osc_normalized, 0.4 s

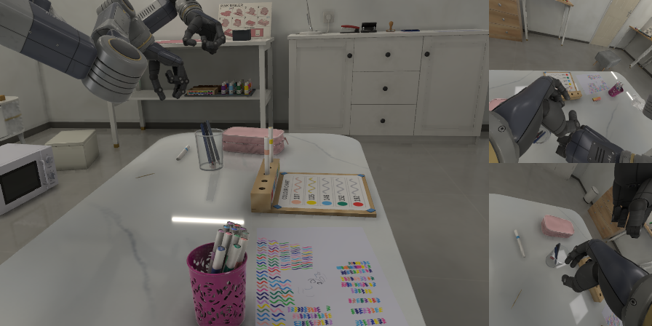R 441 177 225, 2 -2 -100, 94 34 1, 23, tips 15 28 124, 24 66 125, 6 66 125, -10 40 66, -21 39 59. L 528 149 339, -39 -69 -61, -91 39 14, 14, tips 18 -27 106, 17 -67 107, 7 -43 74, -10 -41 66, -22 -39 60. Base. Camera 396 -939 404, 20 92 -33, 97 -22 -3

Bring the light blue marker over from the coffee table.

[0.000, 0.000, 0.000, 0.000, 0.000, 0.000, 0.52, 0.000, 0.000, 0.000, 0.000, 0.000, 0.000, 0.000, 0.000, 0.000, 0.000, 0.000, 0.000, 0.000, 0.000, 0.000, 0.013, 0.106, 0.013, 0.090, -0.061, 0.042, 0.79, -0.001, -0.024, -0.008, 0.011, 0.023, -0.007, 0.000, 0.000, -0.013, 0.000, 0.000, -0.008, 0.005, -0.007, -0.013, -0.002, 0.001, 0.001]
